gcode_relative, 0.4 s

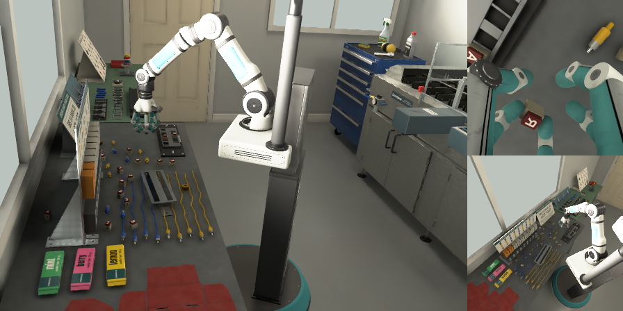R 583 -36 80, -3 6 -100, 99 17 -2, 49, tips 0 -33 146, 30 -10 146, 19 26 146, -19 27 146, -31 -10 146. Base. Camera -221 1751 883, 19 -89 -42, -97 -24 8

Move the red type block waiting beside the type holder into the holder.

G91 G1 X-76.8 Y-13.2 Z1.1 A-0.1 B0.1 C-0.8 S48.5
